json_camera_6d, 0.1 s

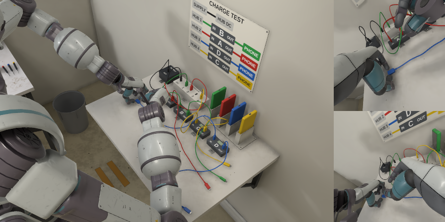R -87 -73 1381, -53 -10 84, 80 -39 45, 14, tips 22 34 153, 23 82 155, 8 54 93. L -154 -54 1537, 0 68 73, -80 44 -41, 10, tips 24 -37 133, 26 -80 136, 8 -54 93. Base. Camera 1882, 0 -69 -73
{"right": {"position": [-0.087, -0.073, 1.381], "rotation": [-0.285, -0.914, -0.291, 0.800, -0.393, 0.453], "gripper": 0.014, "thumb": [0.022, 0.034, 0.153], "index": [0.023, 0.082, 0.155], "middle": [0.008, 0.054, 0.093]}, "left": {"position": [-0.154, -0.054, 1.537], "rotation": [0.604, 0.583, -0.544, -0.797, 0.440, -0.414], "gripper": 0.010, "thumb": [0.024, -0.037, 0.133], "index": [0.026, -0.080, 0.136], "middle": [0.008, -0.054, 0.093]}, "base": [0.000, 0.000, 0.000]}

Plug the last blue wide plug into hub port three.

{"right": {"position": [-0.087, -0.073, 1.381], "rotation": [-0.285, -0.914, -0.291, 0.800, -0.393, 0.453], "gripper": 0.014, "thumb": [0.022, 0.034, 0.153], "index": [0.023, 0.082, 0.155], "middle": [0.008, 0.054, 0.093]}, "left": {"position": [-0.154, -0.054, 1.537], "rotation": [0.604, 0.583, -0.544, -0.797, 0.440, -0.414], "gripper": 0.006, "thumb": [0.024, -0.040, 0.133], "index": [0.026, -0.077, 0.136], "middle": [0.008, -0.054, 0.093]}, "base": [0.000, 0.000, 0.000]}
